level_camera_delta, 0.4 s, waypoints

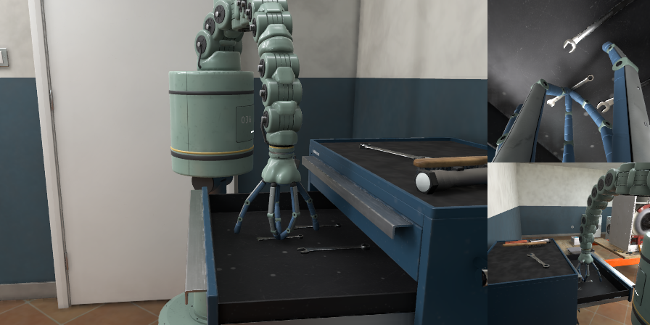R 90 386 980, 0 100 0, 11 0 -99, 0, tips 0 -4 190, 103 -33 189, 4 6 192, -4 5 192, -102 -33 189. Camera 400, 0 20 98, 100 0 0

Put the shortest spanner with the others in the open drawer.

R501501499499499500511t500490500i530490481m505506499r495506499l472490483
